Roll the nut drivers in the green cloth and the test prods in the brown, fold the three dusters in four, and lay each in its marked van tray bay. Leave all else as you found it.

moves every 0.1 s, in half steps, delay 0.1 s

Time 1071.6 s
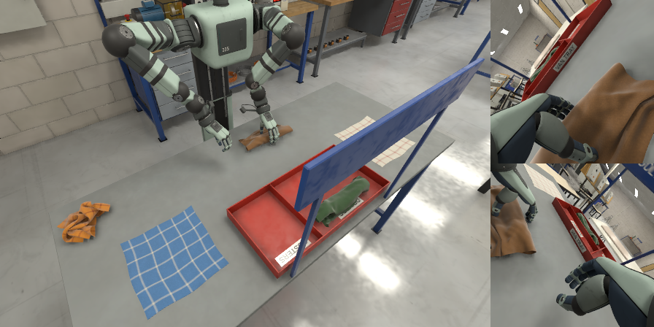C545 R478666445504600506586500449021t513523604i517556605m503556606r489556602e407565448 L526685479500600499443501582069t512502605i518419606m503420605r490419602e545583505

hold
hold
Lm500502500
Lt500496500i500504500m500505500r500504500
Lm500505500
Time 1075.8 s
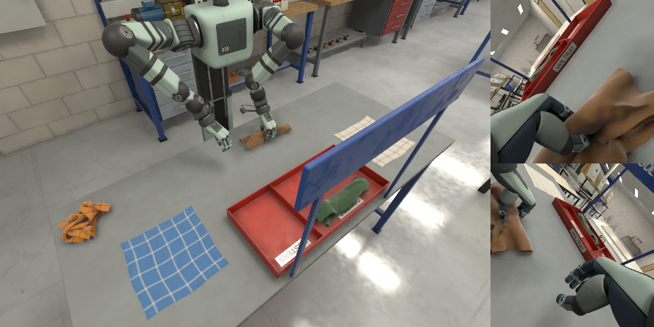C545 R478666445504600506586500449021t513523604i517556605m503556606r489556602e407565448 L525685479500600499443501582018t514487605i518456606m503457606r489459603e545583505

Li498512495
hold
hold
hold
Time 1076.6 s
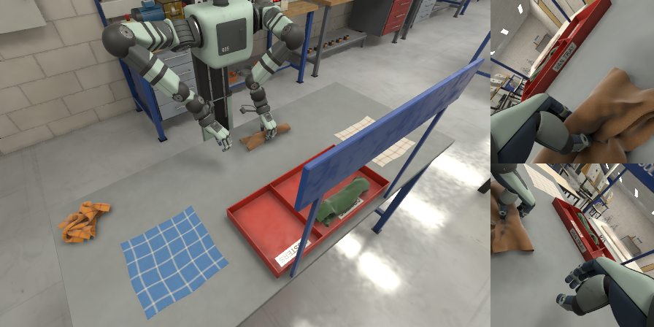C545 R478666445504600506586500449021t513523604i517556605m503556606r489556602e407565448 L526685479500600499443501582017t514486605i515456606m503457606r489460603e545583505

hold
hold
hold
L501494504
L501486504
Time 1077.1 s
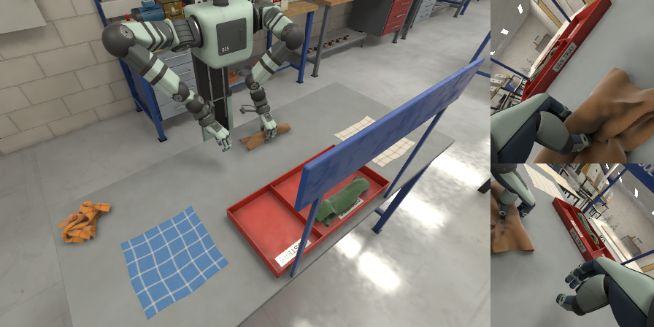C545 R478666445504600506586500449021t513523604i517556605m503556606r489556602e407565448 L526685479500600499443501582017t514486605i515456606m503457606r490460603e545583505

L501482502500500500500
L501480502
L501480502
L501480502
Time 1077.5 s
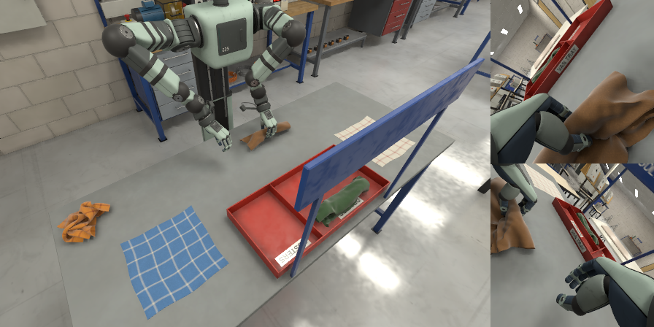C545 R478666445503600506586500449021t513523604i517556605m503556606r489556602e407565448 L526681479500600500443500582017t514486605i515455606m503457606r489460603e545580505

L501480502503500501500
L501482502
L501488504
hold
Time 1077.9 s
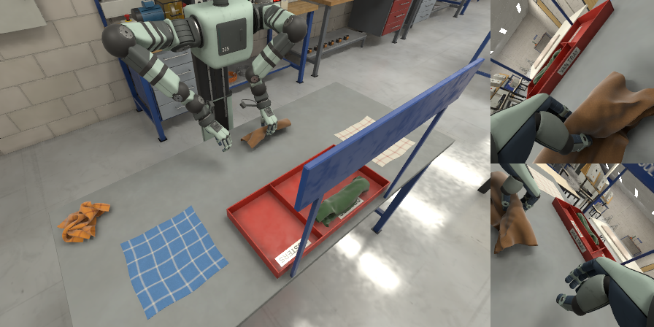C545 R478666445504600506586500449021t513523604i517556605m503556606r489556602e407565449 L526678479499600501443499582017t514486605i515455606m503457606r489460603e546577506

hold
hold
hold
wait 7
R496494499 L505488503497500499500
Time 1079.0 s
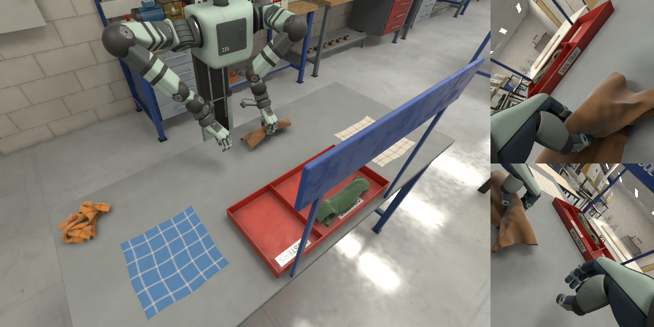C545 R478666445504600506586500449021t513523604i517556605m503556606r489556602e407565448 L526677479499600501443499582017t514486605i515455606m503457606r489460603e546576506

R492490496 L509478501
R491488497 L511476503497500497500
R491488499e482500508 L511476503497500497500
R491488497 L511474503495500497500
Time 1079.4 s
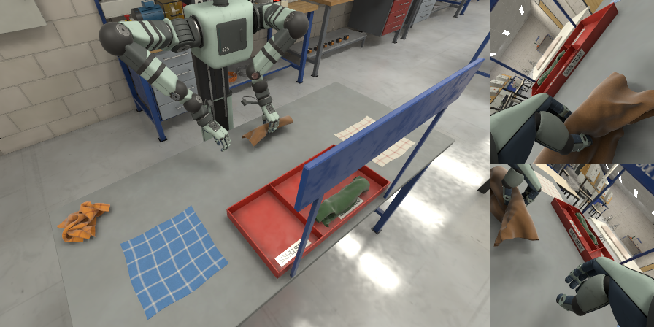C545 R477664444504600506586500449021t513523604i517556605m503556606r489556602e405564450 L528674479501600499443502582017t514486605i515455606m503457606r489460603e547574507

R492486496 L511474503e511486507
R492486496 L513476502497498497500e511486507
R492488496 L516476503497498497500
R494486494499500498500 L521478501495500497500
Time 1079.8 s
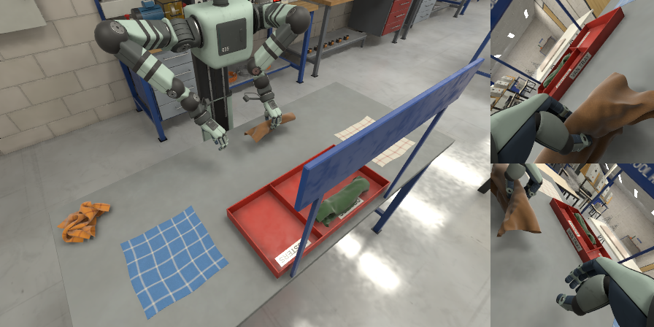C545 R475661442504600506586500449021t513523604i517556605m503556606r489556602e401564452 L530668479503600496442505582017t514486605i515455606m503457606r489460603e549570508

R495484491497500497500 L528482497495500497500
R497486490497500497500 L535484497494500496500
R497486490497500497500 L535482497494500496500
R497484490497500497500 L535482497495500497500
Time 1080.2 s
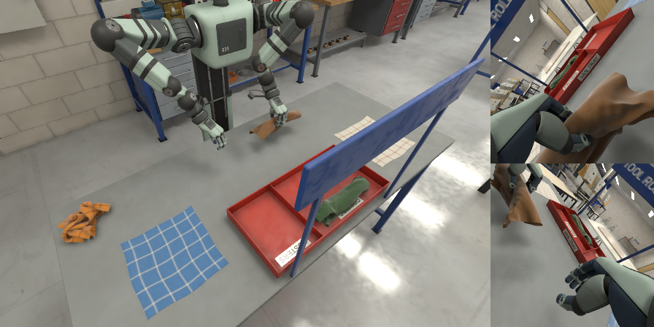C545 R474658439506600504586497449021t513523604i517556605m503556606r489556602e397563454 L538664477506599492443510581017t514486605i515455606m503457606r489460603e553565511

R498484492499500496500 L535482497494500496500
R497484490498500494500 L535482497494500496500
R497484490496500495500 L535484497494500496500
R497486490497500497500 L534482495494500496500
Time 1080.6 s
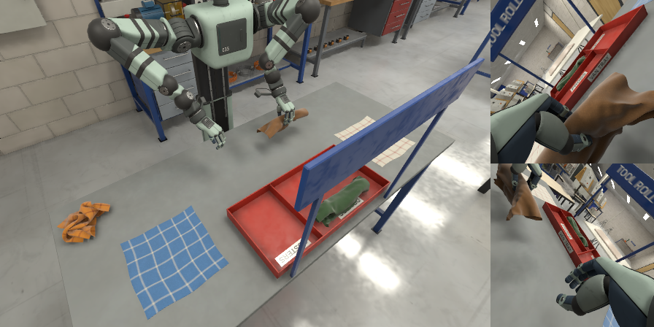C545 R473655437510599502586493449021t513523604i517556605m503556606r489556602e393563457 L546661476509599488443515581017t514486605i515455606m503457606r490460603e558562515

R498486492497500497500 L532482496495500497500
R499490496 L521490500
hold
hold
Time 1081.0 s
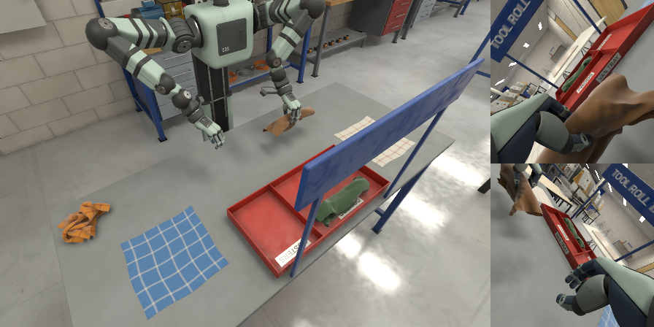C545 R473653435511599501585491449021t513523604i517556605m503556606r489556602e392563458 L550658475510599486443517580017t514486605i515455606m503457606r490460603e562561518

hold
hold
hold
B506497500
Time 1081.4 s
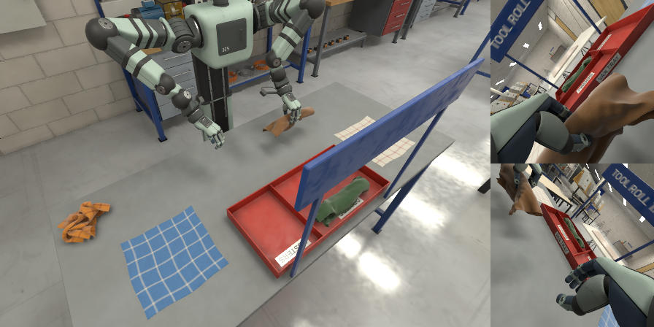C545 R473653435511599501585491449021t513523604i517556605m503556606r489556602e392563458 L550658475510599486443517580017t514486605i515455606m503457606r490460603e562561518

B517490500
B529483500
B538478500
B543475501
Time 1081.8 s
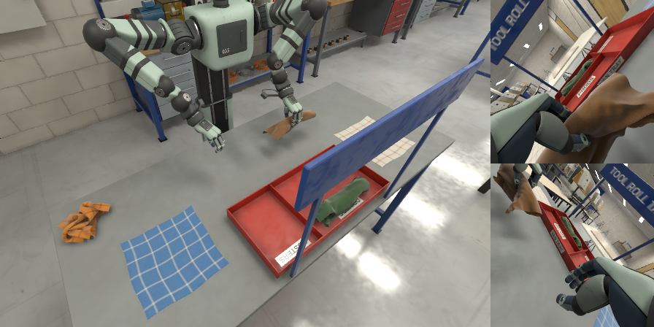C545 R474653426511599500586491449021t513523604i517556605m503556606r489556602e393563450 L551658466510598485443518580017t514486605i515455606m503457606r490460603e562561510

B542475501
B539477500
B531482500
B518489500
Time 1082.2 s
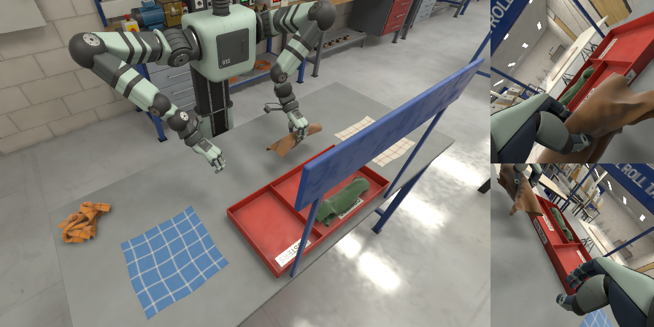C545 R476654402511599501586491449021t513523604i517556605m503556606r489556602e394563426 L553659442510599486443517580017t514486605i515455606m503457606r490460603e564560486

hold
hold
hold
hold
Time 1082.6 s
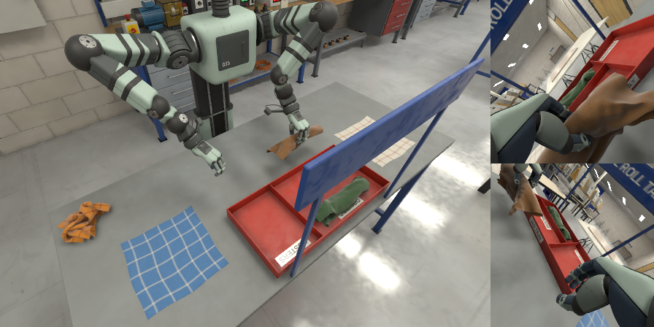C545 R476653402511599501586491449021t513523604i517556605m503556606r489556602e394563424 L553658442510598485443518580017t514486605i515455606m503457606r490460603e564560484

hold
hold
hold
hold
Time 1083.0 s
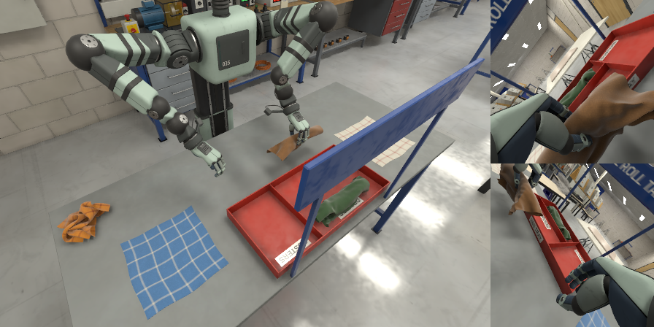C545 R476654400511599501586491449021t513523604i517556605m503556606r489556602e395563424 L553659441510599486443517580017t514486605i515455606m503457606r490460603e564561484

hold
hold
hold
hold
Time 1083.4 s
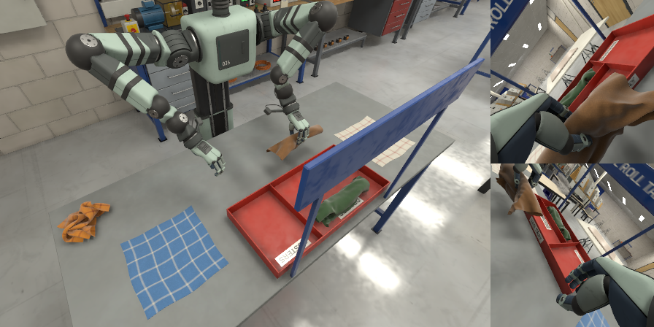C545 R476653401511599501586491449021t513523604i517556605m503556606r489556602e394563424 L553658441510598486443517580017t514486605i515455606m503457606r490460603e564561484

hold
hold
hold
hold
hold
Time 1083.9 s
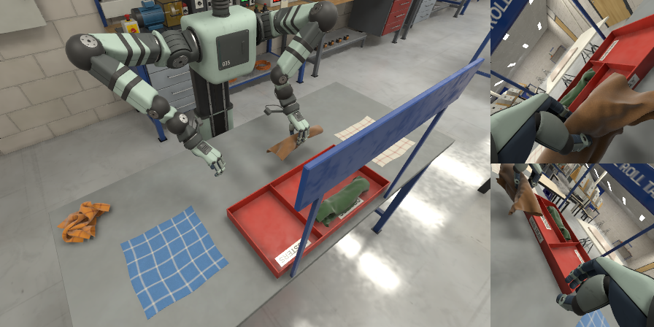C545 R476653401511599501586491449021t513523604i517556605m503556606r489556602e394563424 L553658441510599486443517580017t514486605i515455606m503457606r490460603e564561484

hold
hold
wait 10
L512498486497500499500
L524496469495500497500
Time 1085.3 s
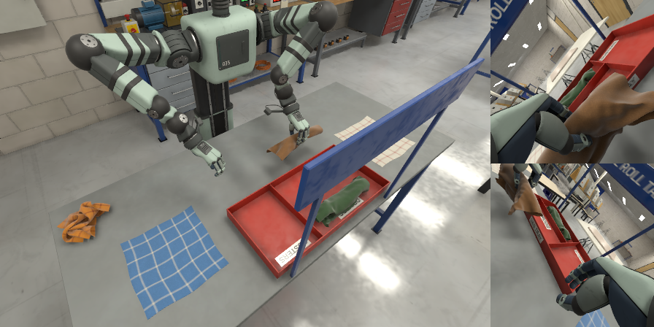C545 R476653401511599501586491449021t513523604i517556605m503556606r489556602e394563424 L554658440510598485443518580017t514486605i515455606m503457606r490460603e565561484

L530496463494500496500
L532496462494498496500
L530494463495498497500
L528494464495500497500
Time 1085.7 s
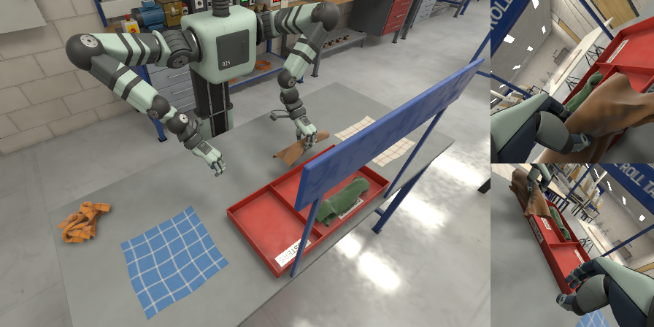C545 R476653401511599501586491449021t513523604i517556605m503556606r489556602e394563424 L560658432513598482443522579017t514486605i515455606m503457606r490460603e566561485

L528494464494500496500
L529496465494500496500
L528496464494500496500
L528496464495500497500
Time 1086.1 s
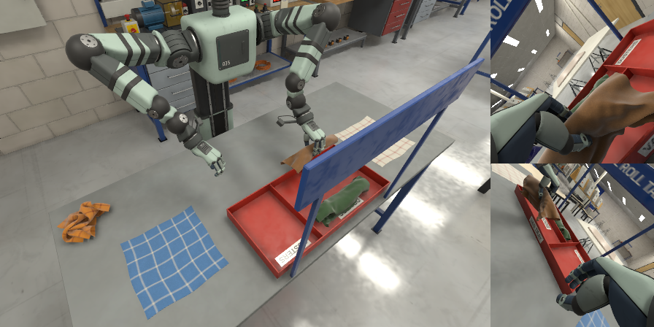C545 R476653401511599501586491449021t513523604i517556605m503556606r489556602e394563424 L566657423516596479444527578017t514486605i515455606m503457606r490460603e567562485

L529496465495500497500
L530496463492500496500
L528496464492500496500
L526498464494500496500e500520494
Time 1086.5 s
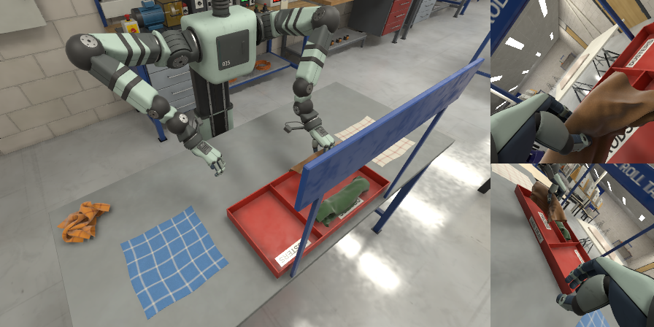C545 R476653401511599501586491449021t513523604i517556605m503556606r489556602e394563424 L573657413519595474444532577017t514486605i515455606m503457606r490460603e567565484

L526500464494500496500
L526500464495500497500
L526500462495500497500
L528500462494500496500
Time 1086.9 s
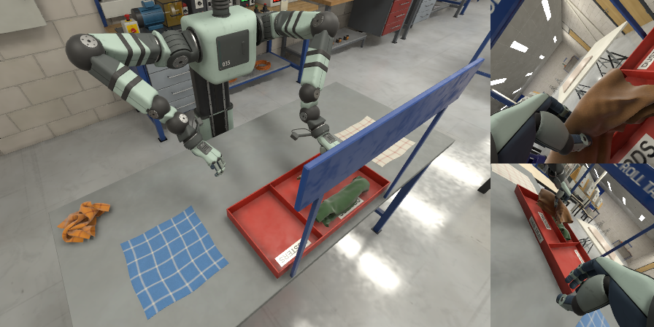C545 R476653401511599501586491449021t513523604i517556605m503556606r489556602e394563424 L578657406521594471445535576017t514486605i515455606m503457606r490460603e567568483

L526502464494500496500
L526502464492500496500
L528500464492500496500
L525500467495500497500
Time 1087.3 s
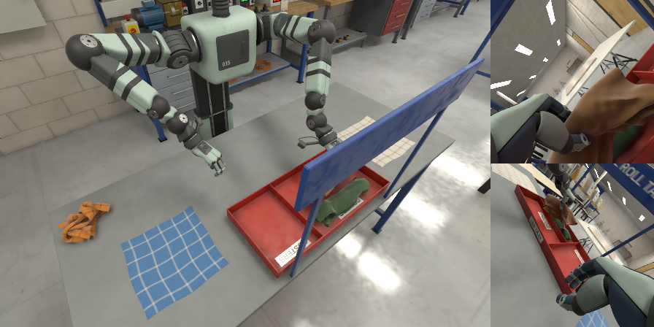C545 R476653401511599501586491449021t513523604i517556605m503556606r489556602e394563424 L584658397524591467446540574017t514486605i515455606m503457606r490460603e565573481

L515510481
L506518494497500499500
L503522501
L503522501
